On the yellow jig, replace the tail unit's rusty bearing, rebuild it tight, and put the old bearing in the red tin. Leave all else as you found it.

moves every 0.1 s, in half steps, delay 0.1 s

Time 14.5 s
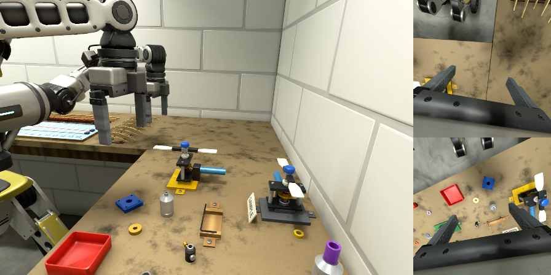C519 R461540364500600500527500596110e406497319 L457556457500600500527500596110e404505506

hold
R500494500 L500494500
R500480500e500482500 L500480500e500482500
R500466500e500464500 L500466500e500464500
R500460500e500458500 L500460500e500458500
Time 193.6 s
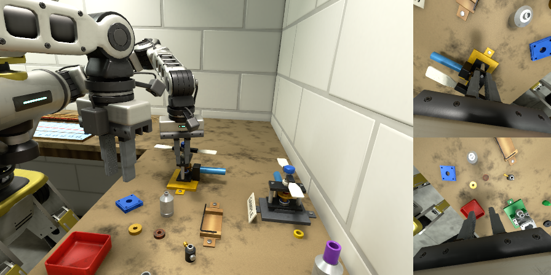C519 R467550339500600500589500455029e421494283 L487571399501600509402503481012e455501457

L500500500500500500500
hold
L500500500500500500488
hold
hold
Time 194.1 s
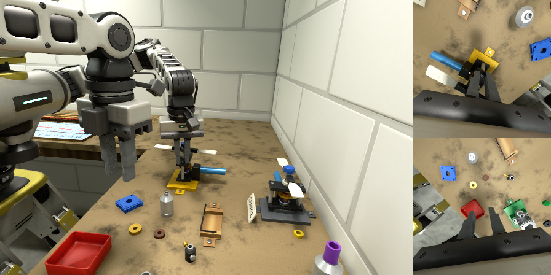C519 R467550339500600500589500455029e421494283 L487571399501600509402503480007e455500457

hold
L500500500500508500500
L500500500501550504500
L500500500501594510500e505514503
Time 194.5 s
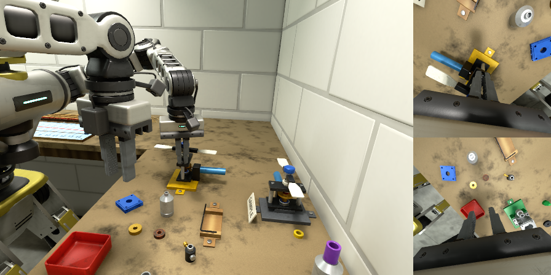C519 R467550339500600500589500455029e421494283 L487571399501600510402503483006e455501457

L500500500500614513500
L500500500502616512500
L500500500502616512500e504514505
L498500501500618513500
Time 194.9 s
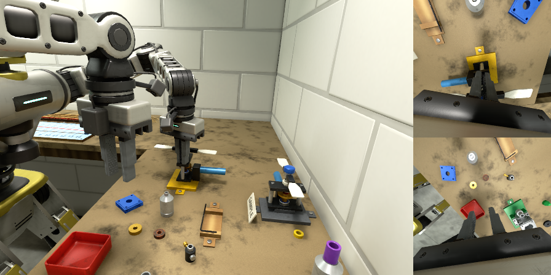C519 R467550339500600500589500455029e421494283 L487571399502600510419496558006e456505458

L498500501502618512500
L498500501502616512500e504512502
L498500501503616513500
L498500501503616513500
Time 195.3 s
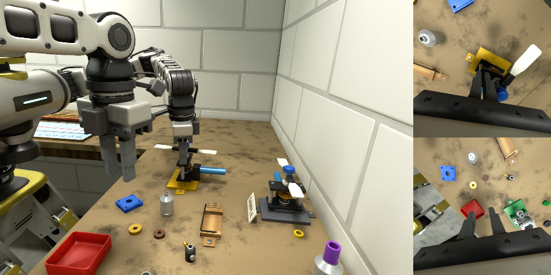C519 R467550339500600500589500455029e421494283 L487571399502600509495491599006e457508459

L498500501502618512500e503510500
L498500501502618512500
L498500504503616510500
L498500504502616512500e501506502
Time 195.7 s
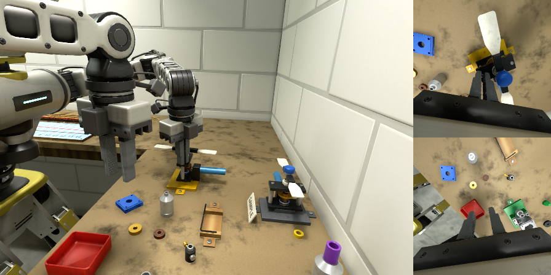C519 R467550339500600500589500455029e421494283 L487571399501600509575493565006e458511460

L500500503502616512500
L500500503502616512500
L500500503503618510500e503512500
L500500503503618510500
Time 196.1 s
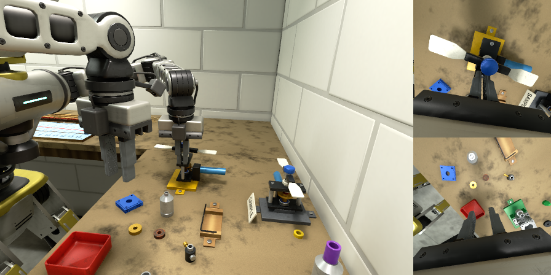C519 R467550339500600500589500455029e421494283 L487571399501600509598500482006e458513460

L500500503502616512500e502504499
L500500503502616512500
L500500503502618512500
L501500502502618512500e502506499
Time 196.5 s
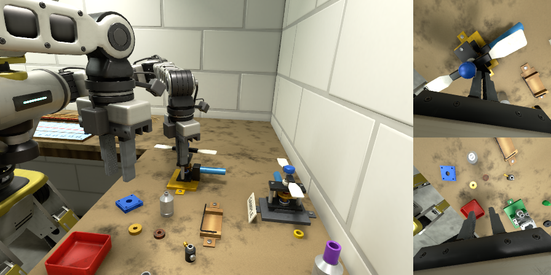C519 R467550339500600500589500455029e421494283 L487571399501600509547507412006e458515461

L501500502503616510500
L501500502502616509500
L501500502502618512500e500502500
L501500502502602509510
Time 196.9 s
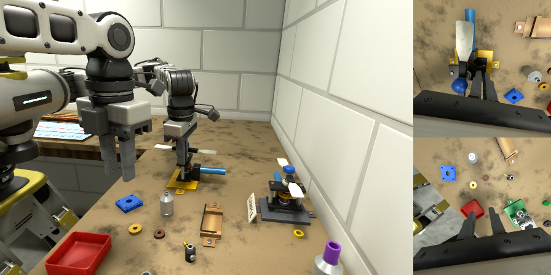C519 R467550339500600500589500455029e421494283 L487571399501600509461509409005e459517461

L501500502501518502507
L500500500499430493500
L499502498499390490500e499492498
L498502501499382490500
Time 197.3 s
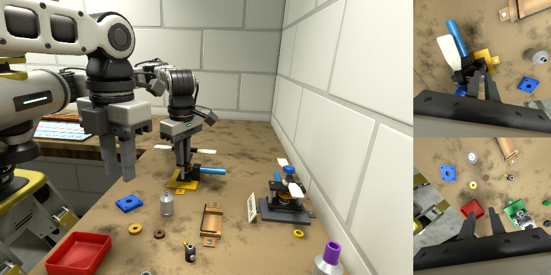C519 R467550339500600500589500455029e421494283 L487571399501600509446509416012e459517461

L500500500498382488500
L502500499498382488500e499490498
L502500499498382488500
L500500500501384489500
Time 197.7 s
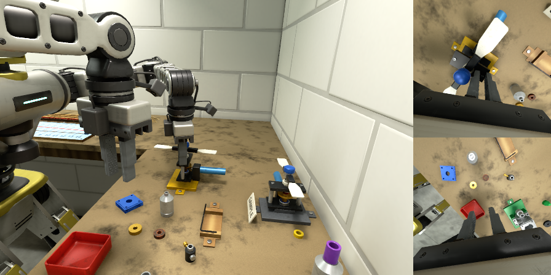C519 R467550339500600500589500455029e421494283 L487571399501600509533508406012e458515461

L498500501499384490500e497486500
L500500500498382488500
L500500500500382487500
L500500500499384490500
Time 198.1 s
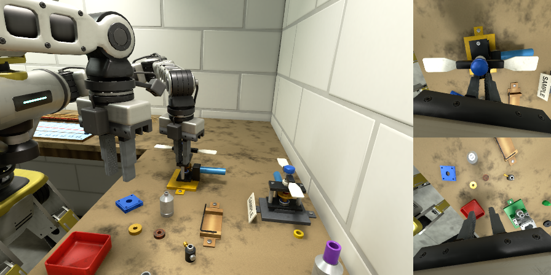C519 R467550339500600500589500455029e421494283 L487571399501600509594502467012e458513460

L500500500498384488500e497486497
L500500500498382488500
L500500500498382488500
L501502502499384490500e497488497
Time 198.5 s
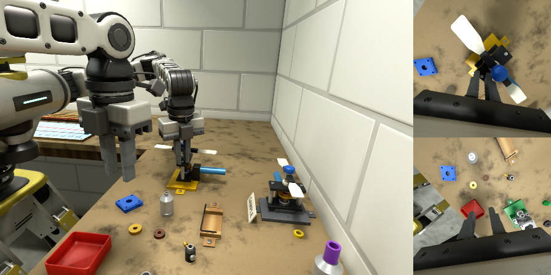C519 R467550339500600500589500455029e421494283 L487571399501600510585494553012e458511460

L500500500499384490500
L500500500498382488500
L500500500498382488500e496486498
L500500500498384488500
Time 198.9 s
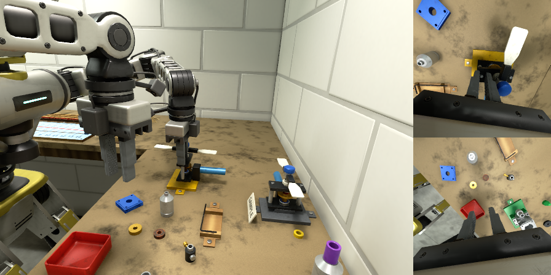C519 R467550339500600500589500455029e421494283 L487571399501600510511490599012e457509459

L502500499498384488500
L500500500499382490500e495482497
L500500500499382490500
L500500500498384488500
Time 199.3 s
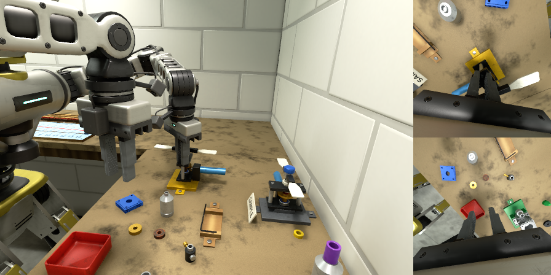C519 R467550339500600500589500455029e421494283 L487571399501600510429494570012e456505458

L500500500500384487500e493482495
L500500500499390490500
L499500498499432493500
hold
